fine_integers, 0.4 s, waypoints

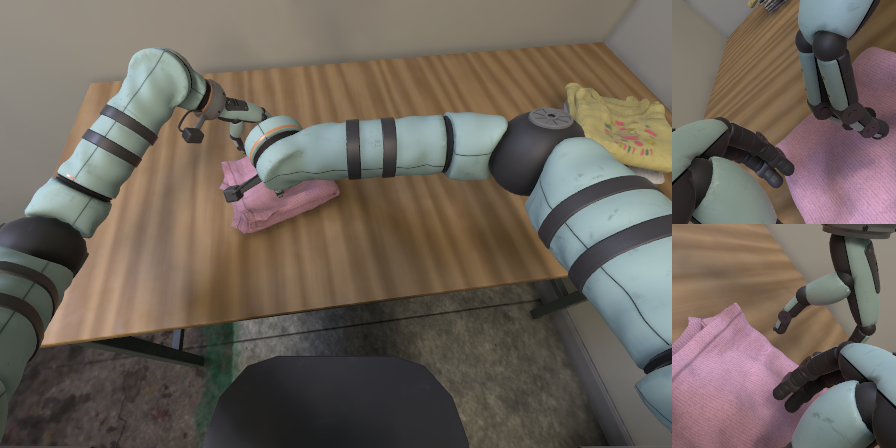R 496 116 73, 3 2 -100, 94 34 4, 44, tips 13 11 105, 18 68 106, 3 67 106. L 589 159 73, 1 -3 -100, -46 89 -3, 45, tips 13 -11 104, 18 -68 105, 3 -68 105. Base. Head 0 52. Camera 144 2 530, 49 0 -87, 0 -100 0
49595,11565,7314,17968,25561,565,4430,1266,1064,10463,1778,6775,10590,342,6733,10550,58880,15949,7270,-7426,30494,-505,4452,1304,-1086,10423,1764,-6804,10538,346,-6792,10542,0,0,0,-1,9061

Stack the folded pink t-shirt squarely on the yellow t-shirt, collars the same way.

50167,10445,5283,17863,25663,395,4417,1257,1080,10464,1776,6794,10591,341,6719,10549,59396,14798,5249,-7406,30423,-547,4439,1297,-1120,10421,1767,-6783,10536,345,-6776,10540,-6,11,3,-19,9061
